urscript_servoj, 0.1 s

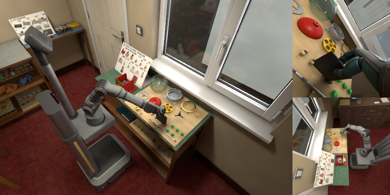R joints 61 25 6 94 47 39 -91, 423 -370 906, 9 -15 -98, 100 1 9, 18, tips 12 24 105, 20 55 105, 6 55 105. Torso joints 460. Base. Camera -182 -842 1920, 47 49 -74, 73 -69 0
servoj([1.0578, 0.4400, 0.1035, 1.6383, 0.8144, 0.6749, -1.5851])
rq_move(198)
set_thumb([0.012, 0.024, 0.105])
set_index([0.020, 0.055, 0.105])
set_middle([0.006, 0.055, 0.105])
set_torso([0.460])
set_base([0.000, 0.000, 0.0000])

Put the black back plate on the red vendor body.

rq_move(212)
set_thumb([0.012, 0.028, 0.105])
set_index([0.020, 0.053, 0.105])
set_middle([0.006, 0.052, 0.105])
